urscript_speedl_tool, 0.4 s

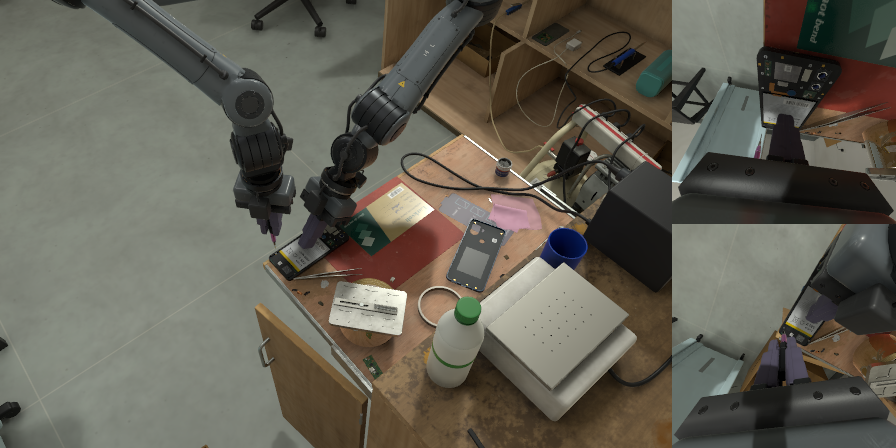R -129 846 628, 0 100 0, 98 0 -18, 11. L -66 914 641, -44 83 -36, 63 0 -77, 0. Camera 1696, -1 80 60, 100 1 0

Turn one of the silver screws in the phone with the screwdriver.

speedl(in_tool([-0.001, -0.001, 0.015, 0.00, -0.02, -0.02]), a=5) # right
rq_move(255) # right
speedl(in_tool([0.002, -0.001, 0.001, 0.00, 0.00, 0.00]), a=5) # left
rq_move(248) # left
